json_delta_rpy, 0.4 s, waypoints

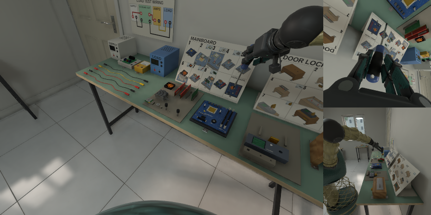R 730 -250 1107, 77 2 -63, 3 100 6, 32. Camera 131 13 1342, 73 12 -68, 16 -99 0

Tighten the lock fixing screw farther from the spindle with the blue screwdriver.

{"arm": {"position": {"x": -12.8, "y": -6.4, "z": -3.6}, "rotation": {"roll": -5.0, "pitch": -0.5, "yaw": 6.1}, "grip": 0.00}}
